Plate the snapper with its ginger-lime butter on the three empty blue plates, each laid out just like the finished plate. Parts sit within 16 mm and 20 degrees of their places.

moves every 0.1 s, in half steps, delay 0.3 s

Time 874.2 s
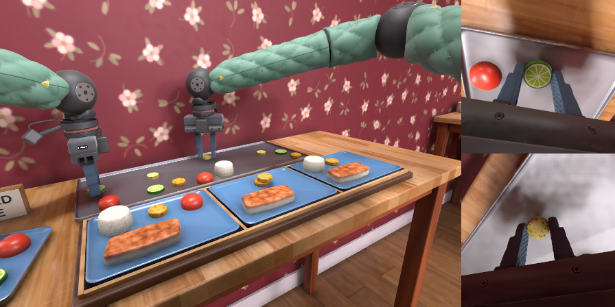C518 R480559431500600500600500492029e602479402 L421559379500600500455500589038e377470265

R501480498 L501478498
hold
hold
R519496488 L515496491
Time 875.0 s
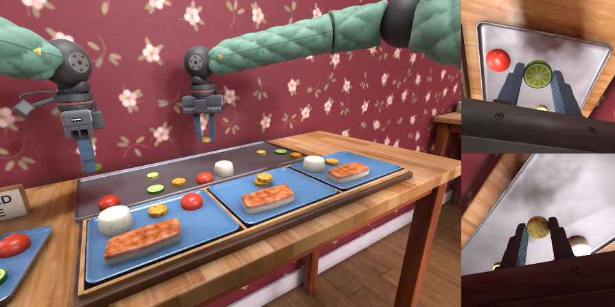C518 R482546431500600500600500491029e604473401 L422546379500600500455500589038e378464262

R593492450e580508489 L580490456e511488512
R591494449e580510486 L580494456e512490515
R592492447e583512481 L578492455e514488516
R591492449e581514480 L578490455e514486516
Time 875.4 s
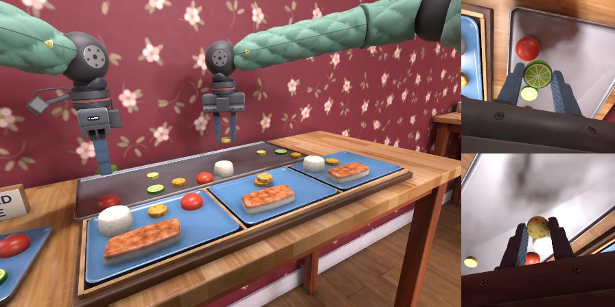C518 R498544421500600501600500492029e622472398 L436545371499600501455499589038e379460261

R588490449e580516477 L578492455e516486520
R588490449e580520474 L575492455e518486521
R592492447e583524469 L576492453e519486522
R592492447e582528467 L579490453e522484525
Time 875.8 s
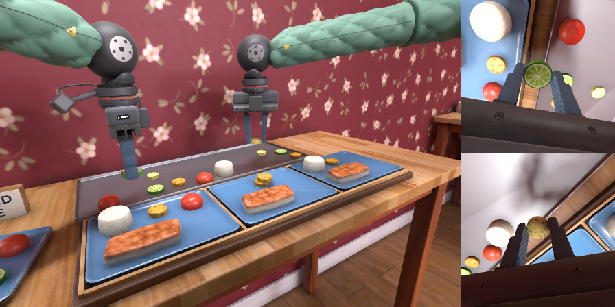C518 R519543410500600501600500492029e644473392 L453543361499600500455499589038e382455261

R591490446e582530464 L579492453e523482527
R590492448e581534461 L575498455e524484529
R590494448e581542457 L573506456e525488535
R585502452e574546457 L556520464e522498537
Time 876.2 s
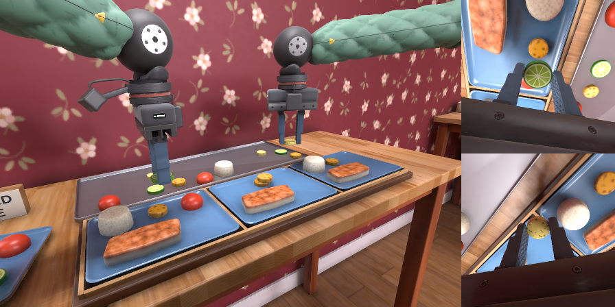C518 R539542398500600501600500492029e664478384 L471542351499600500455499589038e387450264

R575514455e569550458 L539538475e515510540
R551534468e543542473 L517552487e507522538
R528546482 L506558494e503528537
R510540492 L499546497e500528531
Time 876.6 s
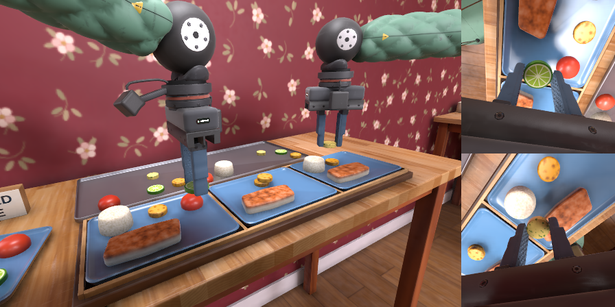C518 R559542387500600501600500492029e684487373 L486544342499600500455499589038e392445269

R503530495500500500507 L498532496500500500508e500520523
R500514496500500500500 L499512497e502510515
Le501506510
R499496497 L499498497
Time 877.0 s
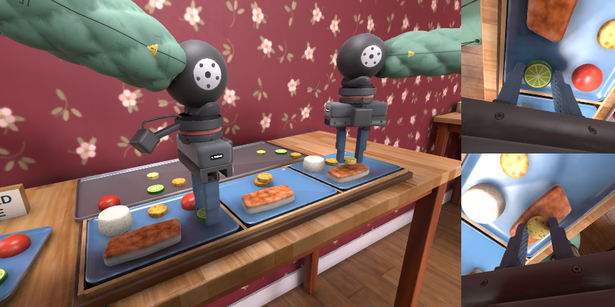C518 R566551383500600500600500492029e691494368 L489556340500600500455500589038e393450276

hold
hold
L499498497
hold
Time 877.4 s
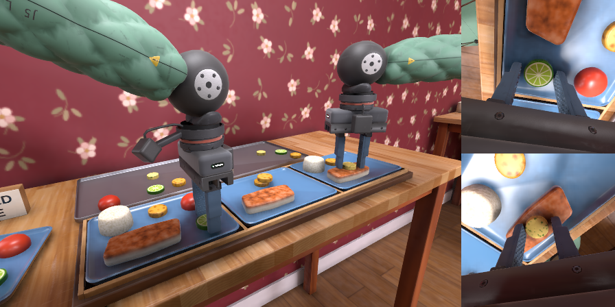C518 R566553382500600500600500492036e691495368 L489558340499600500455500589046e393450277

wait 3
R498496496
hold
hold
R499496497
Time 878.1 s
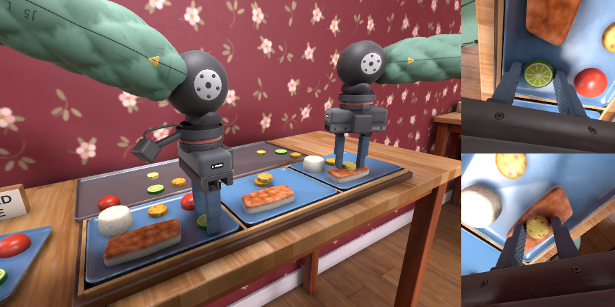C518 R566553383500600500600500492036e691495368 L489558340499600500455500589046e393450277

hold
R499494497500500500504 L499494497
R498478499 L499474497
R497462501 L498452499500500500494
R488452511 L495438504500504500500e499486483
R479454527 L489436514501510498500e499490483
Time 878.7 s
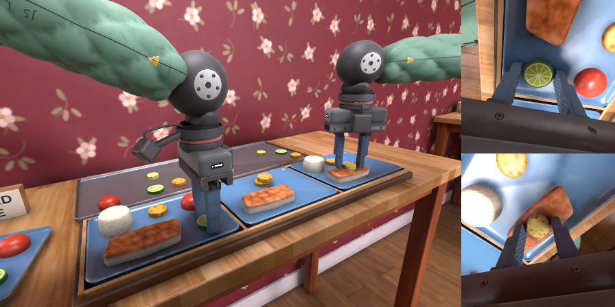C518 R566553382500600500600500492036e691495368 L489558340499600500455500589046e393450276

R464468546 L472450537500518500500e493506493
R453482560 L458470556500526500500e487524509
R448496569 L449490570500530500500e486536519
R448502569 L447500573500532500500e489540526
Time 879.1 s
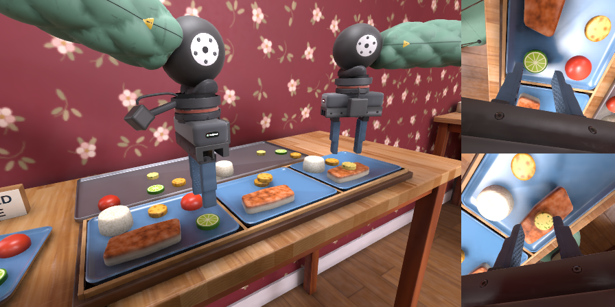C518 R564544386500600500600500492040e688491370 L488546342500600500458500591040e393446271

R449502567 L447502573500534500500e491542530
R449502567 L447502573502534501500e493542531
R449502567 L447504573502534501500e496542533
R448502569 L446504575502534501500e500542538
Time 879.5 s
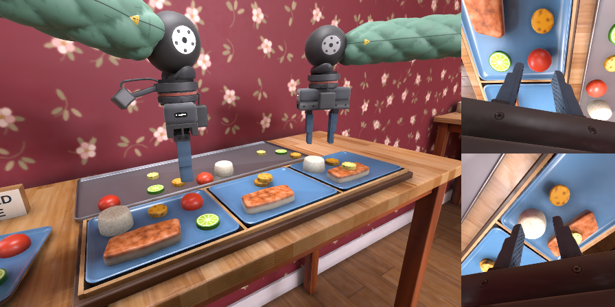C518 R553543401500600499600500492040e677485378 L477543357500600500479500598040e390452273

R449504567 L447504573503532499500e499540535
R449504567 L446504575501534498500e503540540
R448502564 L447506573500534500500e508540543
R450502565 L450504572502532501500e510540544
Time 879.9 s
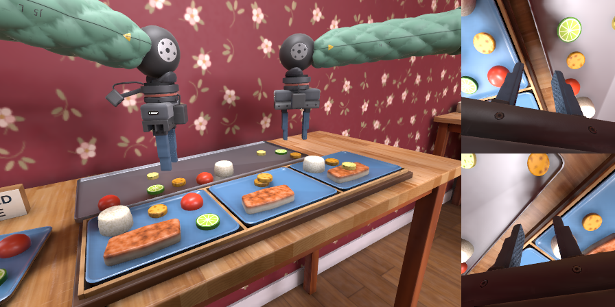C518 R542544417500600499600500492040e664480385 L466544374500600500505500600040e388460278

R453502560 L450502568502530501500e511538542
R459500550 L457502558502528501500e512534541
R470500536 L469500542502520501500e512528534
R482498522 L480500528502512501500
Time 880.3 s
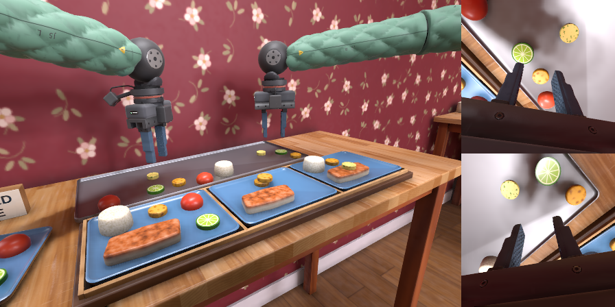C518 R530546433500600499600500492040e650478391 L454546392500600499531500595040e389467285

R492496509 L490498512
hold
R499496497
hold
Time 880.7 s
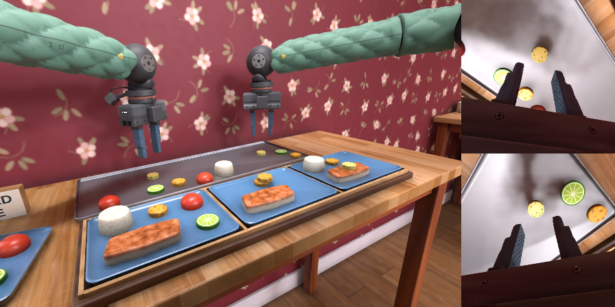C518 R524547442500600499600500492040e641478395 L447547403500600500545500589040e391471290

R499500497 L499500497
R499518497 L499518497
R499538497 L499538497
R500554500e483522513 L498554496
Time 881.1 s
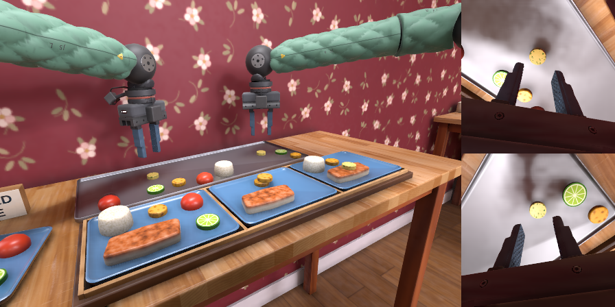C518 R523546442500600500600500492040e641478395 L447547403500600500546500589040e391472290

R500558500 L498558496
R499544497 L499546497
R500530496 L499530497
R500510496 L500512496
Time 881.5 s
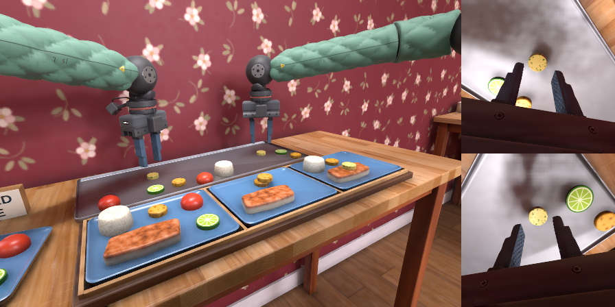C518 R523555442500600500600500492040e640481396 L446555403500600500546500589040e390475291

hold
hold
R499496497500500500487 L498496499500500500488
hold
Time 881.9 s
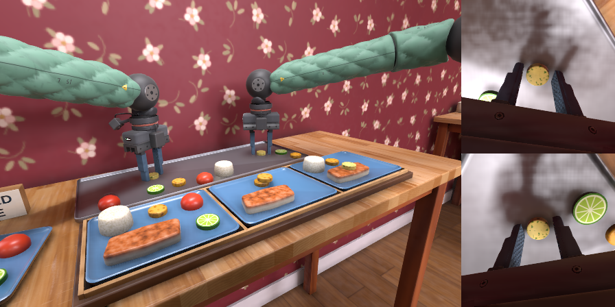C518 R523562442500600500600500492040e640484397 L446563403500600500546500589040e389479292

R499498497
hold
R499494497 L500494496
R499480497 L499480497e508498510
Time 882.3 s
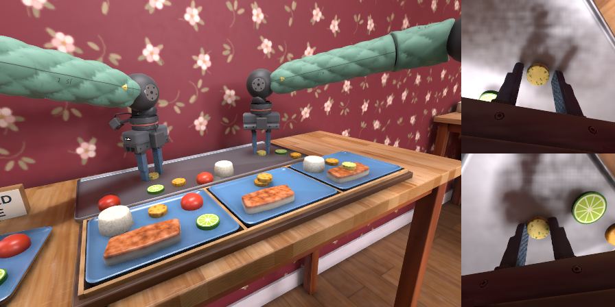C518 R523562442500600500600500492029e640484397 L446563403500600500546500589037e389479292

R499462497 L499462497e508490505
R499440497 L499440497e510484504
R499428497 L500430496e510484504
R499438497 L499438497e510486506
